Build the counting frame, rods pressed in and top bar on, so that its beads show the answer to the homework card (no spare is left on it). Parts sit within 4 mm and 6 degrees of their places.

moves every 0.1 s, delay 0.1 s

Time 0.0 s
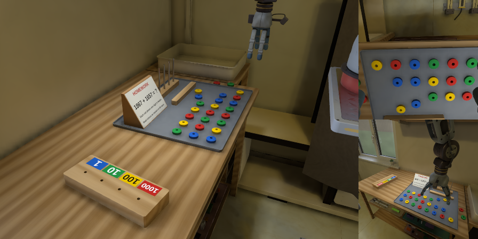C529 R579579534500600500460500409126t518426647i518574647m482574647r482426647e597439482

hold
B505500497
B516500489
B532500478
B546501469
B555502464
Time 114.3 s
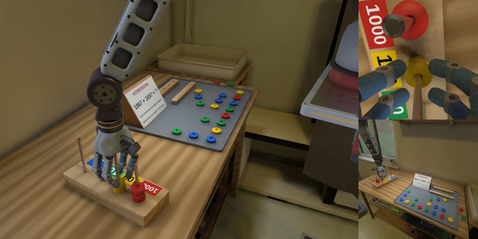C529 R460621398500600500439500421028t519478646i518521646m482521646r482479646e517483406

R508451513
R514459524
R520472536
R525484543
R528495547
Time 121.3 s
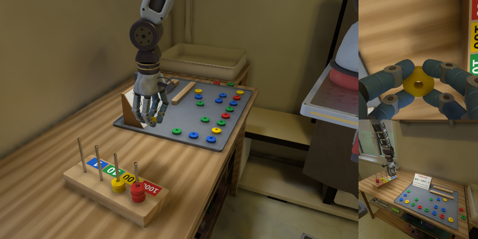C529 R479602436500600500439500421008t519489645i518513645m482512645r482488645e527458430

R472489455
R473489455
R473490456
R474490458
R479492466
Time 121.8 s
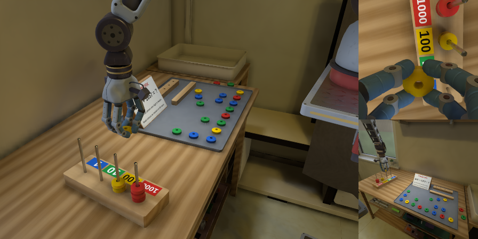C529 R464596411500600500439500421008t519489645i518513645m482512645r482488645e525461415

R485495476
R492497488
hold
hold
hold
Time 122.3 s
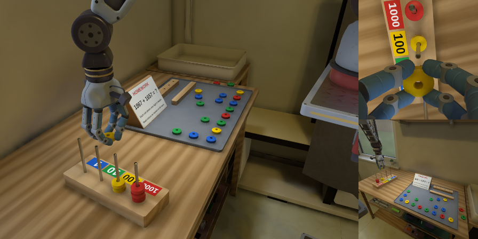C529 R457593401500600500439500421007t519489645i518512645m482512645r482488645e524464409

R507510495
R512519491
R509520492
R503515498
R500513500
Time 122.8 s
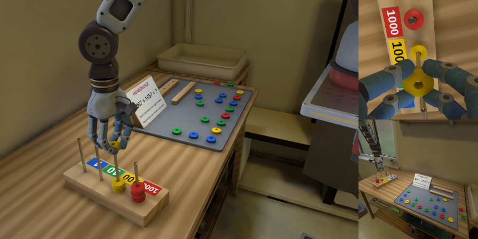C529 R460599398500600500439500421008t519489645i518512645m482512645r482488645e523466407

R500511500
R500507500
hold
R500500500
hold
R500503500t499506498i500490497m500490496r500510497
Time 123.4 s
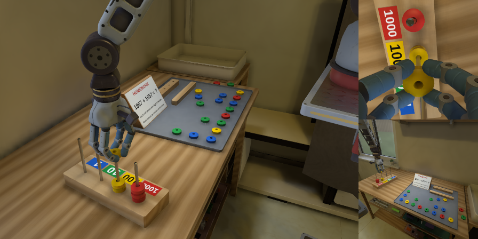C529 R461604398500600500439500421008t519489645i518512645m482512645r482488645e522469407

R500517500t500502499i500497499m500496499r500503499
R500533500t500499500i500501500m500501500r500499500
R500542500
R500540500i500501500m500501500
R500528500t500499500m500501500r500500499
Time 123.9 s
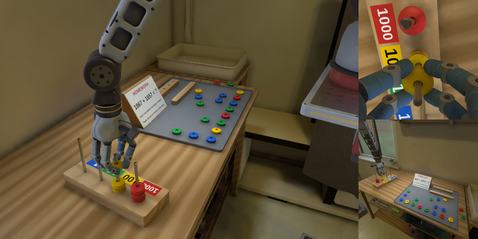C529 R461616398500600500439500421011t520487646i518514646m482514646r482486646e518478406

Rt500497500i500502500m500503500r500497500
R500490500t499492500i500508500m500508500r500492500
R500473501t499487500i500513500m500512500r500487501
R501458503t499490501i500510501m500509501r500490501
R503451507t500495501i500505501r500495501
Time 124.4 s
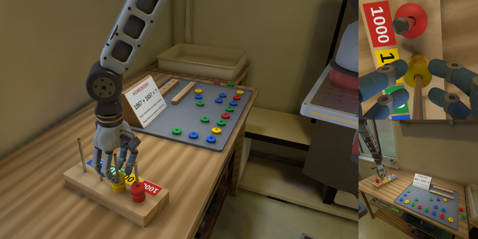C529 R461617398500600500439500421026t519479646i518521646m482521646r482479646e518480406

R508455521
R512466535
R516480546
R518489550500499500500
R519497552
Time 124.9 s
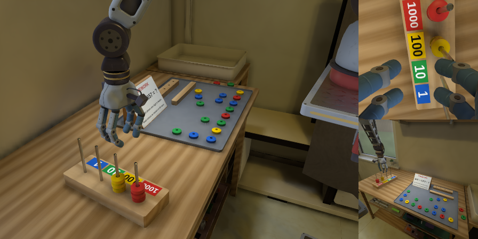C529 R465598412500600500439500421036t519474647i518526647m482526647r482474647e525461415

R520500552
R519504553
R519506553501499499500
R519508552
R519508552500499500500
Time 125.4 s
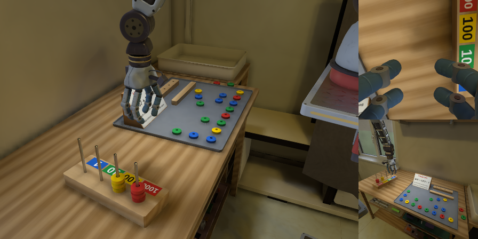C529 R475598440500600500440500420036t519474647i518526647m482526647r482474647e529457433

R519509552500499500500
R519510552
R518511551501499500500
R518511552
R519512551500499500500
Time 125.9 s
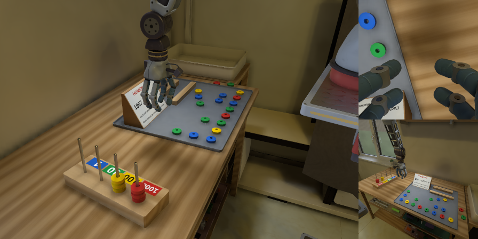C529 R485603468500600500441500419036t519474647i518526647m482526647r482474647e532459451

R519512551
R518512551500499500500
R518512552
R518513552501499500500
R519513551
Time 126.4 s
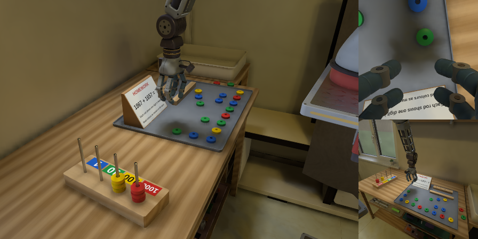C529 R495610495500600499442499418036t519474647i518526647m482526647r482474647e537465470

R519513551501499500500
R519513551
R518513551500499500500
R518513552
R518513552501499500500
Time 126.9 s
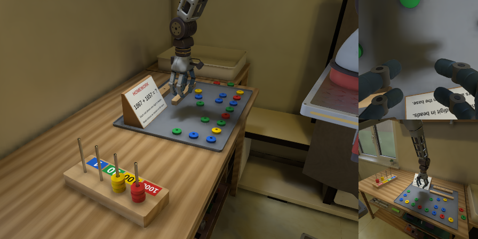C529 R505617522500600499444499417036t519474647i518526647m482526647r482474647e544475487

R518513551501499500500
R518513551
R519513552
R519513552
R518513551501499500500
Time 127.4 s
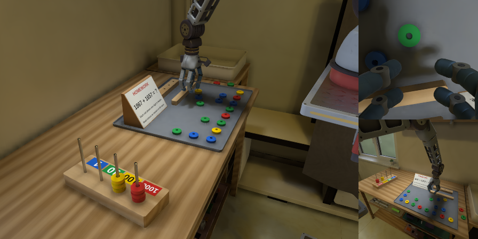C529 R515623550500600500445500417036t519474647i518526647m482526647r482474647e553489502

R518512550
R517511548
R514510540500500500500
R510507528
R505503514
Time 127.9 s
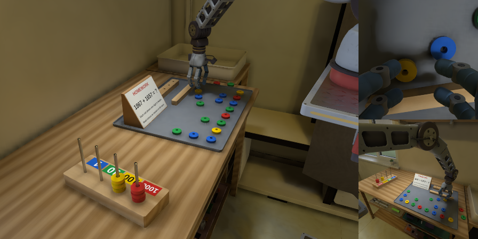C529 R524630575500600499446500416036t519474647i518526647m482526647r482474647e562508512

R501501504
hold
R500500500
R500501500t500502500i500498500m500498500r500502500
R499509500t500505500i500495500m500494500r500505500
R498518500t500505500i500495500r500505500
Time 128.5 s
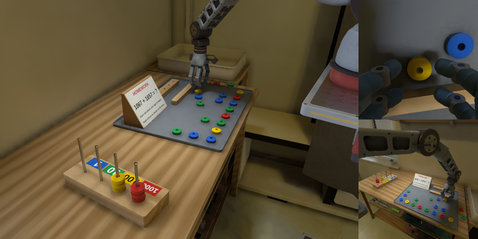C529 R526630579500600500446500416035t519475647i518526647m482526647r482474647e564512513

R499522499t500505500i500495500m500494500r500505500
R499518499t500505500i500495500m500494500r500505500
R500513500t500505500i500495500m500494500r500505500
R500508500t500505500i500495500m500494500r500505500
Rt500505500i500494500m500494500r500505500
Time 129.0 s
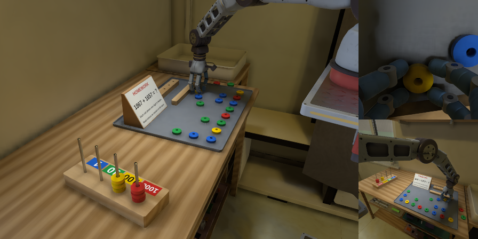C529 R525639579500600500446500416020t519483647i518518647m482517647r482481647e563521512

Rt500505500i500494500m500494500r500505500
R500501500t500502499i500497499m500496499r500503499
R500500500t500506497i500491496m500491496r500509496
R499492498t499510495i500485493m500485493r500515493
R498483494t499511495i500484493m500484492r500517493
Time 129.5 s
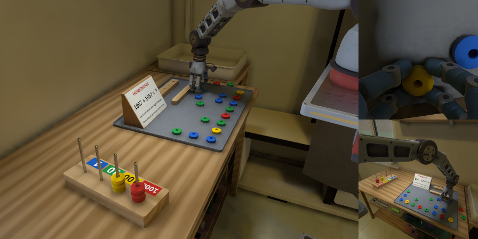C529 R525640579500600500446500416012t519487646i518514647m482513647r482485647e564522512

R493479482
R488482468m500487494r500515494
R483482457
R482482452
R481482449
